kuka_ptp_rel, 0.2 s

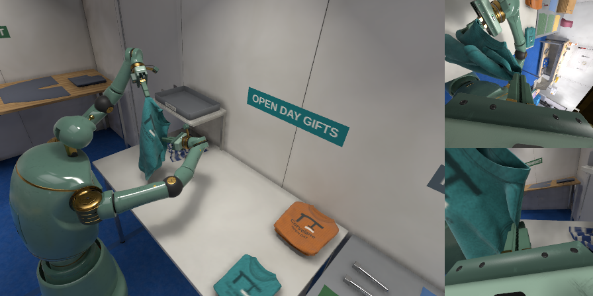R joints 109 22 -79 58 -46 101 -111, 586 -6 253, -46 88 -13, 88 47 0, 3. L joints 140 -1 -27 31 165 -154 -65, 524 11 510, -13 -75 -65, -20 -62 76, 2. Torso joints 154. Base. Camera 46 -1057 997, 56 61 -56, 76 -64 5

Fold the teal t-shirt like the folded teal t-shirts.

R: GRIP(0.0)
L: GRIP(3.6)
